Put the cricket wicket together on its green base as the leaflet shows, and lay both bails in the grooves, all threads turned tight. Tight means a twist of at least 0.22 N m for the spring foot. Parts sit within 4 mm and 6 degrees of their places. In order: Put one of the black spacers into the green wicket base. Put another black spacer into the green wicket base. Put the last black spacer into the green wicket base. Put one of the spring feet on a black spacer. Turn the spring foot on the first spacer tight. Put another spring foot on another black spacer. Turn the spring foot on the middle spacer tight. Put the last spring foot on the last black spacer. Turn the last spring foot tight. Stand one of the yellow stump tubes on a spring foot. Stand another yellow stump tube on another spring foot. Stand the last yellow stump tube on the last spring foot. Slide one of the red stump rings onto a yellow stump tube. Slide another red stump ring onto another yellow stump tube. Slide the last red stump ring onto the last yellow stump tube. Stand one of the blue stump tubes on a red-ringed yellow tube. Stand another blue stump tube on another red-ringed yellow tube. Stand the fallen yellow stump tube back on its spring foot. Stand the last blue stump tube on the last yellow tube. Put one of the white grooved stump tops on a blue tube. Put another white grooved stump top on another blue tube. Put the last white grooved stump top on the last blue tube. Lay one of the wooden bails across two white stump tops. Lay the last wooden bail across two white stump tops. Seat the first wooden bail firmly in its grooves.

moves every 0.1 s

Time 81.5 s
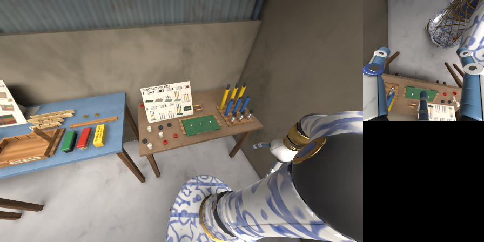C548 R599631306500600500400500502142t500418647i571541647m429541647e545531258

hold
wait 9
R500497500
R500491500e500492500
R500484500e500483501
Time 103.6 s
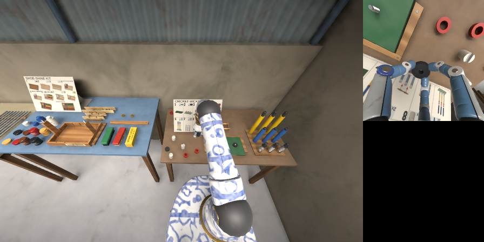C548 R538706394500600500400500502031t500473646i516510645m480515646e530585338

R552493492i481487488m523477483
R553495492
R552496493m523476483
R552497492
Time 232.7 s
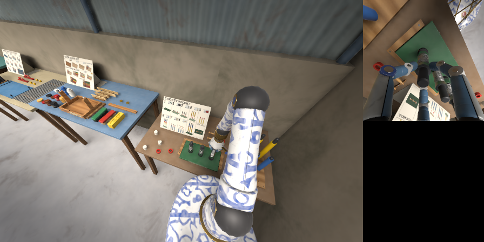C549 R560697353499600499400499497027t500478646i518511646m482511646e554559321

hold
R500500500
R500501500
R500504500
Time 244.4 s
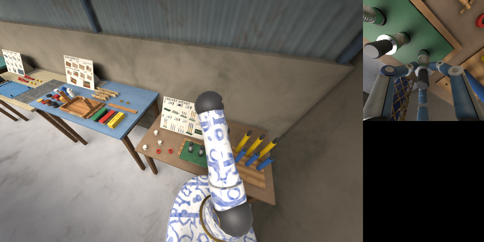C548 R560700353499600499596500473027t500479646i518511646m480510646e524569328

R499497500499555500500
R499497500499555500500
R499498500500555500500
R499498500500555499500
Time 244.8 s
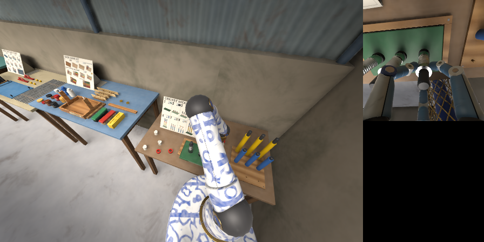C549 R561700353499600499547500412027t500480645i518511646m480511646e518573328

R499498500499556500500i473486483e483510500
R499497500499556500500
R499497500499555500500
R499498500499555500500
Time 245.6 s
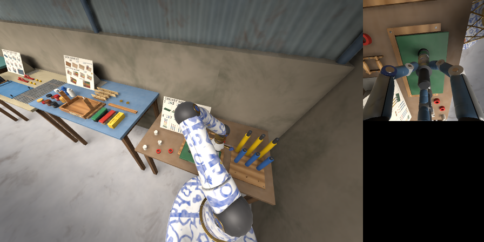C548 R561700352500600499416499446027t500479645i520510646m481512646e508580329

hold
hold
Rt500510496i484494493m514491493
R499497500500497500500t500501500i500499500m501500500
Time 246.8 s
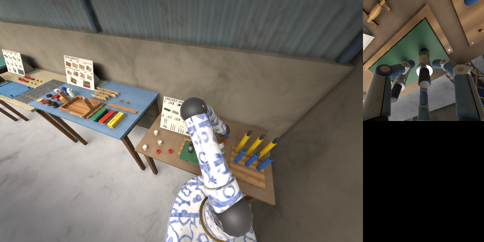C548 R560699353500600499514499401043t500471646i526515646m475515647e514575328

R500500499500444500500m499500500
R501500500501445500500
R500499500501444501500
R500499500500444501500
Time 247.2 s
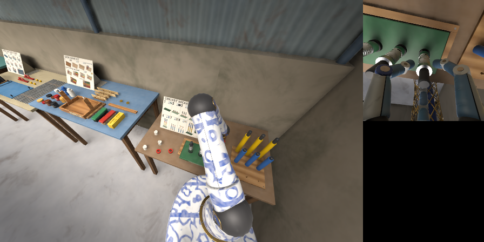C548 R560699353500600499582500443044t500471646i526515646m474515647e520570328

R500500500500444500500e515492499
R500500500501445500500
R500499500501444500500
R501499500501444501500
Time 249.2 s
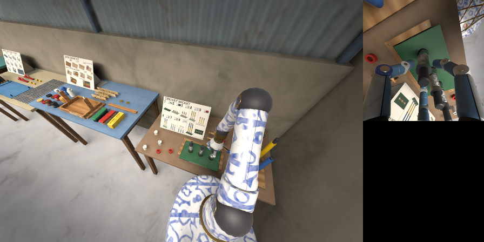C548 R560699353500600499406499465044t500471646i526515646m474515647e558561322

R500500500500445501500e514501497
R500500500500445501500
R500500499500444501500
R500500499500445501500
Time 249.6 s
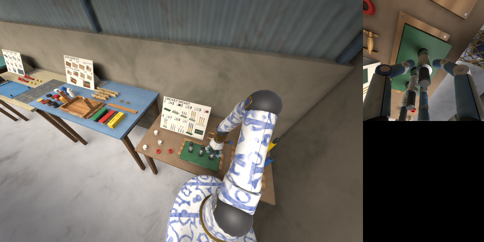C548 R559699353499600498462498408044t500471646i526515646m474515647e565562321

R500500499500445501500
R500500500501448500500e525506493
R501500500501467500500
hold
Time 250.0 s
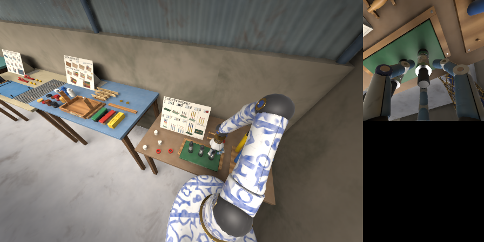C548 R559699353500600499520499402044t500471646i526515646m474515647e573564318

hold
hold
Rt500502500i498499500m502498500
R500500500500501500500t500507500i493496500m507496500e505502499
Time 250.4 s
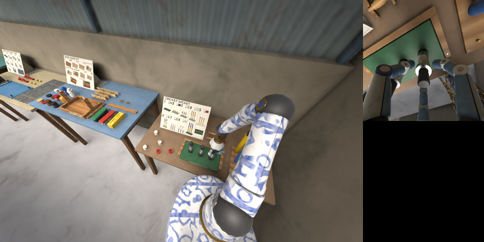C548 R559699353500600499520499402042t500472646i526515646m475514647e574564318

Rt500511500i490494500m510494500e507503498
R501500500500502500500t500501500i498499499m503499499
Rt500507497i490494495m511494495
R500500500500505500500t500515493i480489489m521488488
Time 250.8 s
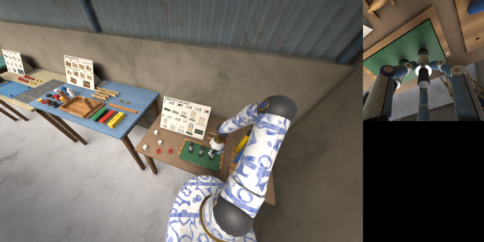C548 R559699353500600499517499402030t500477646i520511645m480512646e575565318

R500499500500524500500t500521489i474485484m527484483
R500499500500545500500t500520490i475486485
R500499501500555499500
R500499500500556499500
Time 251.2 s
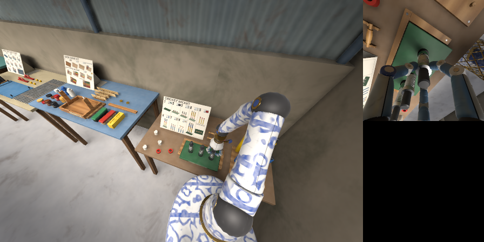C548 R559699353500600499455499411028t500478645i519510645m482512646e570563319

R500499500500556499500m524484484
R500499500500556499500
R500499500500556500500
R500499500500556500500
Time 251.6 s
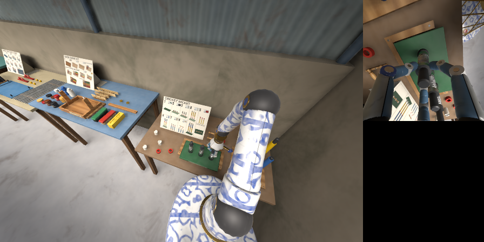C549 R560700353499600499404499473028t500478645i519510645m482511646e563562321

R500498500500556499500
R500498500500556499500
R500499500500556500500
R500499500500556500500
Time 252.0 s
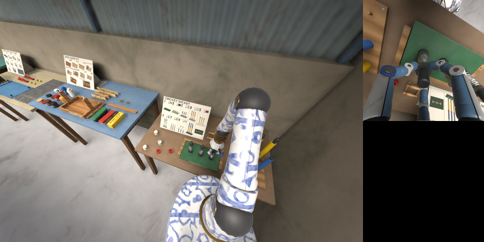C548 R560700353499600499415500553028t500478645i519510645m482511646e557561322

R500498500499556500500
R500498500499556499500i475488486m523483484e480500504
R500499500500557499500
R499499500500556500500
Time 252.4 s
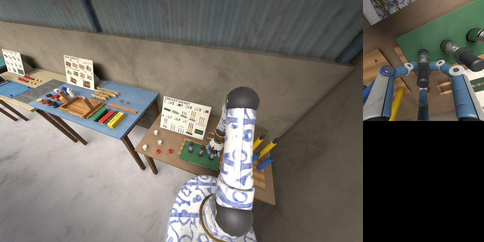C548 R560700353500600499482501598028t500478645i519511645m481511646e550561324

R500498500500556500500
R500498500499556500500
R499499500499556500500
R499499500500556499500e476504503
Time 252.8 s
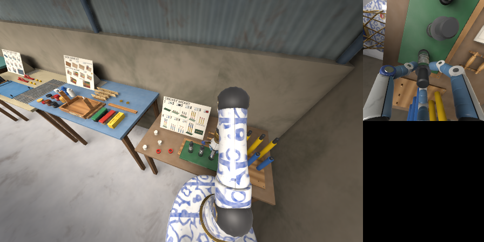C548 R560700353499600499560501580028t500478645i518511645m480510646e543562325

R499498500500556499500i477487486m525484484
R500498500499556500500
R500499500499557500500
R499499500500556499500
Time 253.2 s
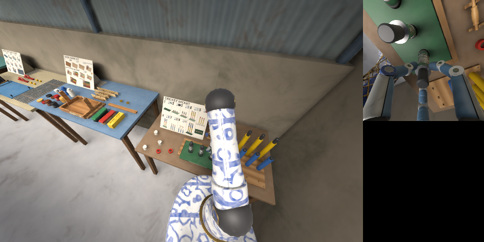C549 R560700353499600499600501510028t500478645i518511645m480510646e534565327

R499499500500556499500
R499499500499556500500i478486487
R499499500499557500500
R499499500500557500500e477510502
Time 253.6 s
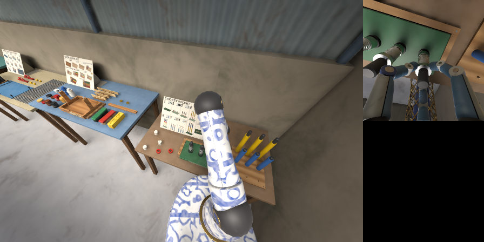C548 R560700353500600499574500433028t500479645i518511645m481511646e525568328

R499499500500557500500
R499499500499556500500
R499499500499556500500i477485486
R499499500499556500500
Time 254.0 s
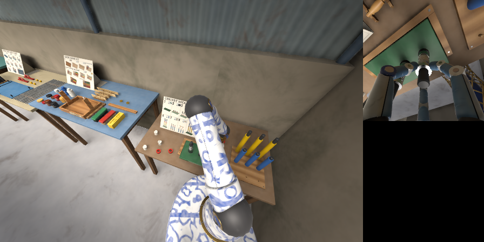C548 R561700352500600499501499400028t500479645i519511645m481511646e518573329

R499499500499557500500
R500499500499556500500e481514501
R500499500499556500500
R500499501499553500500e485512500
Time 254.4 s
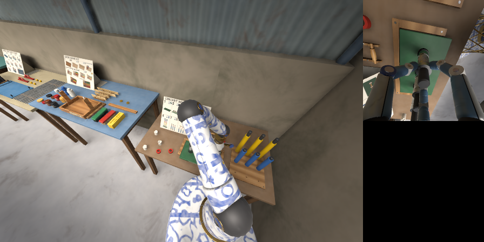C548 R561700352500600499427499432028t500478645i519510646m482511646e511578329

R500499501499533500500
R500499500500513500500
hold
Rm523482484
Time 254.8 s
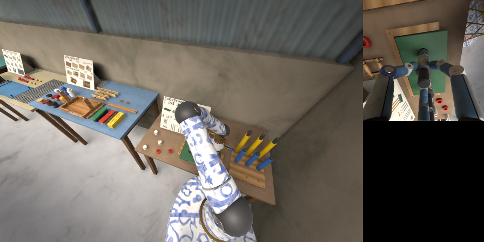C548 R561700352500600499414499448028t500478645i520510646m482511646e509580329

Rt500515493i481490490m518486489
R500499500500498500500t500505498i493496497m506495497
R500499500500497500500t500499500i501500500m500501500
R500499500500492500500t500499500i501500500m499501500
R500499500500484500500t500499500i501500500m499501500
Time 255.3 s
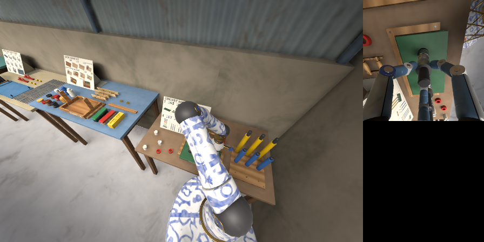C548 R561700353500600499417499444032t500476646i522512646m481512646e509579329

R500500500500469500500t500498500i501500500m498501500
R500500500500455500500t500495500i503502500m495502500
R500500499500448500500i504503500m495502500e509493500
R500500499501446500500m496502500
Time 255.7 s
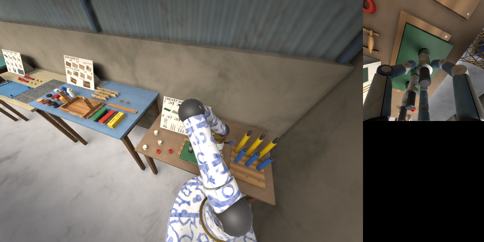C548 R560700353500600499462499408039t500472646i525513646m477514646e512576329

R500500499501446500500m497501500
R500499500500446500500t500499500i500501500
R501499500500446500500e513492499
R500500500501447501500
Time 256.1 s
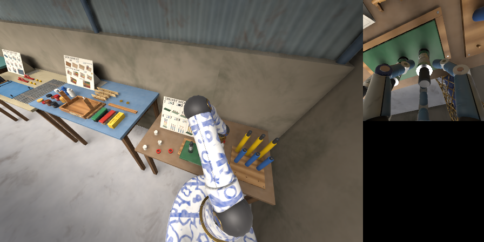C548 R560700353500600499539499408044t500471646i526515646m474515646e517572328

R500500500501446501500
R500499500501447500500
R500499500500446500500
R500500500500447500500
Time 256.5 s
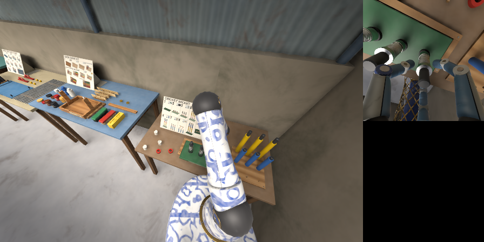C548 R560700353500600499593500463044t500470646i526515646m474515646e525568328

R500500500500447501500e516493499
R500500500500446501500
R500499500501446500500
R500499500501447500500
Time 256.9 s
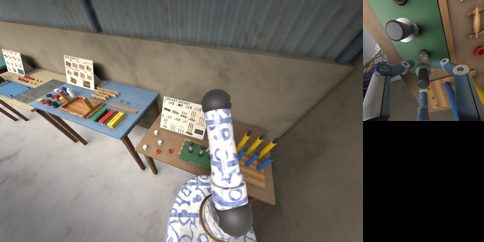C549 R560700353500600499592501540044t500470646i526515646m474515646e532565327

R500500499500446501500
R500500500500446501500
R501500500500447500500
R500499500500447500500
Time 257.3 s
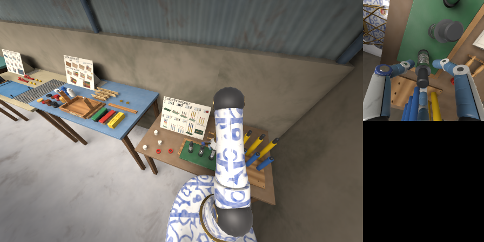C548 R560700353500600499536501593044t500470646i526515646m474515646e541563326

R500499500500447501500
R500500500500447501500
R501500500500446501500
R500500500500447500500
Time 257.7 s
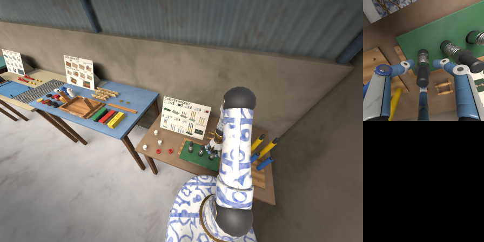C548 R560700353499600499458501591044t500470646i526515646m474515646e548562324

R500500500500447500500
R500500500500447501500e512499497
R501500500500447501500
R500500499500447500500
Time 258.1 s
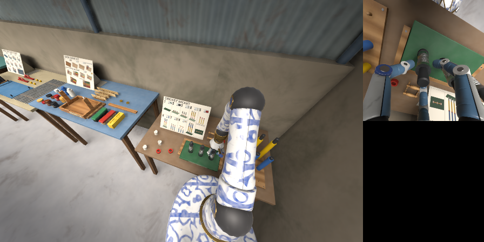C548 R560700353499600499406500535044t500470646i526515646m474515646e554561323

R500499500500446500500
R500499500500447501500
R500500500500446501500
R500500500500446501500
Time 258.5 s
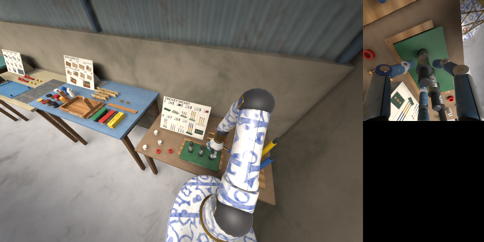C548 R560700353500600499409499458044t500470646i526515646m474515646e560562322

R500500500500447501500
R500500500501451501500
R500500500501469500500
R500500500500488500500
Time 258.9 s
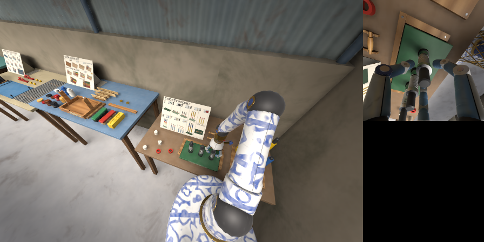C548 R559700353499600499454499411044t500470646i526515646m474515646e567563320

hold
R501500500500501500500
Rt500501500i498499500m502499500
Rt500503500i496497500m504498500
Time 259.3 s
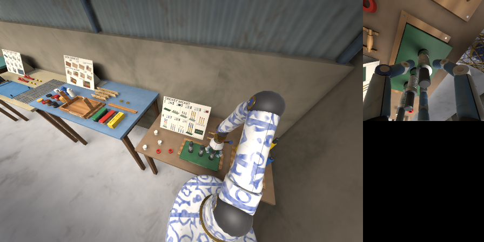C548 R560700353500600499456499410044t500470646i526515646m474515646e567563320

R500499500500501500500
R500499500500502500500t500503500i496497500m504498500
R500500500500502500500t500503500i496498500m504498500
Rt500503500i496498500
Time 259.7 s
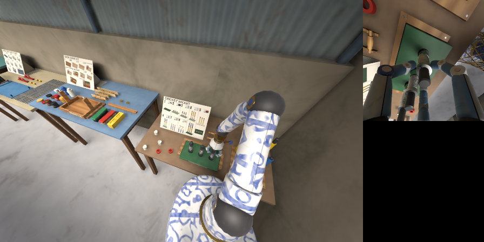C548 R560700353500600499454499411034t500474646i522512647m479512646e567563320

R500500500500505500500t500503501i500501500m504498500
R500500500500524500500t500503501i501500500m499500500
R499500500500544500500t500504501
R500500500500554499500t500504499i494496498m505496498
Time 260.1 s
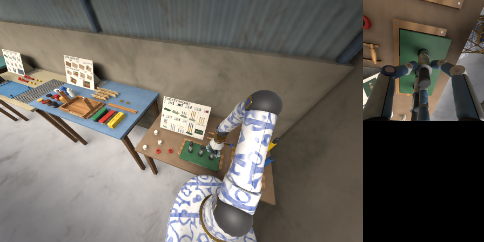C548 R560700353499600499427499431033t500477647i522512647m479512647e564562321

R500500499500555499500t500512494i483491492m517490492e479497505
R499500499500555500500t500519489i473486485m526485485
R499499500500556500500t500522488i471485482m527485483
R500499500500555499500m526486484
